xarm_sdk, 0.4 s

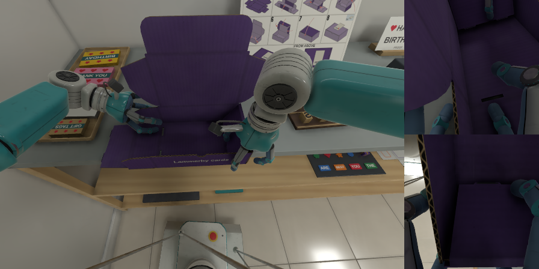R 339 -102 829, 1 0 -100, 77 -64 0, 69, tips 0 -53 123, 61 0 122, 0 30 123, -29 0 123. L 435 140 842, 1 -90 -43, -84 -24 49, 62, tips 0 38 123, 38 0 123, 0 -38 123, -38 0 124. Base. Head 3 56. Camera 146 3 1184, 56 3 -82, 4 -100 0
right.set_servo_cartesian([339.5, -101.5, 828.7, 179.9, -0.5, 50.4])
right.set_gripper_position(466)
right.move_thumb(0.0, -52.8, 123.4)
right.move_index(61.4, 0.0, 122.1)
right.move_middle(0.0, 29.7, 123.1)
right.move_ring(-29.3, 0.0, 123.0)
left.set_servo_cartesian([435.3, 140.1, 842.5, 131.0, -49.6, -32.9])
left.set_gripper_position(417)
left.move_thumb(0.0, 37.6, 123.2)
left.move_index(37.6, 0.0, 123.2)
left.move_middle(0.0, -37.6, 123.1)
left.move_ring(-37.8, 0.0, 123.7)
base.move(0.0, 0.0, 0.0)
head.move(2.5, 55.6)

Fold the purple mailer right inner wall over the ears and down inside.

right.set_servo_cartesian([335.0, -102.1, 828.8, 179.9, -0.3, 50.4])
right.set_gripper_position(415)
right.move_thumb(0.0, -52.8, 123.5)
right.move_index(59.3, 0.0, 123.1)
right.move_middle(0.0, 21.8, 123.2)
right.move_ring(-21.5, 0.0, 123.0)
left.set_servo_cartesian([432.3, 142.0, 833.4, 131.1, -50.3, -33.0])
left.set_gripper_position(419)
left.move_thumb(0.0, 38.2, 123.2)
left.move_index(35.0, 0.0, 122.9)
left.move_middle(0.0, -38.0, 123.1)
left.move_ring(-59.8, 0.0, 121.7)
